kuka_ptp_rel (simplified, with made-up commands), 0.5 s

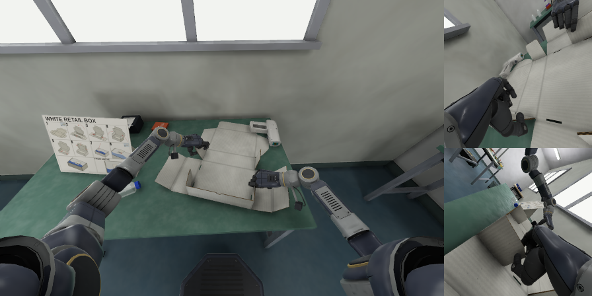R joints 76 42 -95 83 104 -62 -102, 444 -148 811, 29 36 -89, -1 93 38, 0, tips 18 36 105, 19 52 108, 6 45 62, -10 43 56, -22 42 51. L joints 32 56 -68 52 98 -55 -72, 624 113 845, 16 -22 -96, -37 89 -27, 21, tips 16 -22 106, 17 -73 107, 6 -44 73, -10 -41 65, -22 -40 59. Torso joints 589. Base. Head 0 48. Camera 112 1 1449, 67 0 -75, 0 -100 0

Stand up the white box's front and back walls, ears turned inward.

R: SET_thumb({thumb_x -0.9, thumb_y -0.1, thumb_z 1.0})
R: SET_index({index_x -0.2, index_y -0.9, index_z -1.0})
L: PTP_REL {A1 -4.82, A2 7.30, A3 0.15, A4 -10.22, A5 0.31, A6 -12.75, A7 -13.52}
L: GRIP(23.0)
L: SET_thumb({thumb_x -0.2, thumb_y 5.7, thumb_z 2.0})
L: SET_index({index_x -0.3, index_y -5.8, index_z 2.2})
L: SET_middle({middle_x 0.0, middle_y -0.2, middle_z 2.4})
L: SET_ring({ring_x 0.0, ring_y 0.5, ring_z 1.5})
L: SET_little({little_x 0.9, little_y -0.5, little_z 0.7})
